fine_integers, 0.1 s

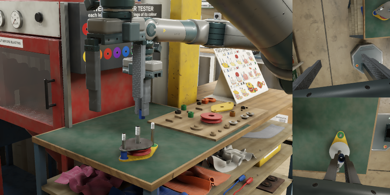R 584 91 145, -1 0 -100, -99 13 0, 19. L 409 419 282, 0 0 -100, 0 -100 0, 128. Base. Camera -68 985 474, 56 -79 -25, -81 -58 2
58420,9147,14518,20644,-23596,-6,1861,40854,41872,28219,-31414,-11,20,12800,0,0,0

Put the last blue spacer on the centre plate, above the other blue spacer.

59824,15454,13892,20737,-23690,21,978,40856,41863,28213,-31420,-11,2,12800,2,-16,1
